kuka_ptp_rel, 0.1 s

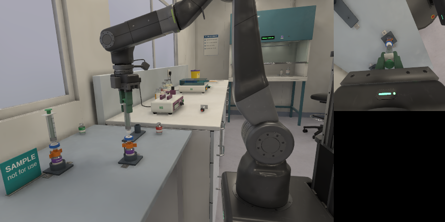R joints 0 20 83 0 76 -55, 501 -69 199, 0 0 -100, -81 58 0, 21. Torso joints 436. Camera 214 603 355, 20 -95 -23, -98 -20 -4

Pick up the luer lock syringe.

PTP_REL {A1 0.00, A2 0.09, A3 0.21, A4 0.00, A5 -0.31, A6 0.00}
GRIP(0.0)
